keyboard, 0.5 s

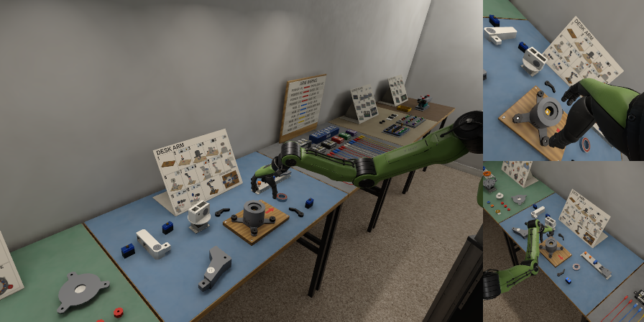R 131 638 968, 13 99 5, -78 7 62, 75, tips 15 2 125, 23 93 126, 6 92 125, -10 40 65. Base. Camera 826, 3 46 89, 100 -6 0

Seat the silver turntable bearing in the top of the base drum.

> d32 f45 w52 k2 e20 j1 thumb 0 -6 0 index 0 3 0 middle 0 2 0 ring 0 0 2
